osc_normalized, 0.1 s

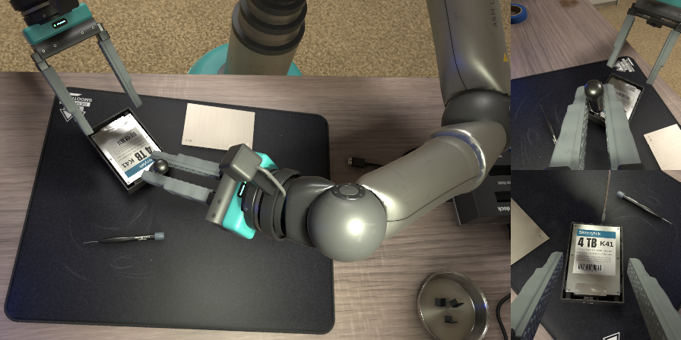R 431 18 79, 14 73 -67, 98 -19 -1, 66. L 466 152 160, 21 -84 -50, -93 -33 17, 14. Camera 584 301 632, -38 -13 -92, -63 76 16

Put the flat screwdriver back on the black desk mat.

[-0.008, 0.042, 0.085, 0.084, -0.013, 0.003, 0.09, -0.020, 0.001, 0.038, -0.103, 0.013, 0.007, 1.00]
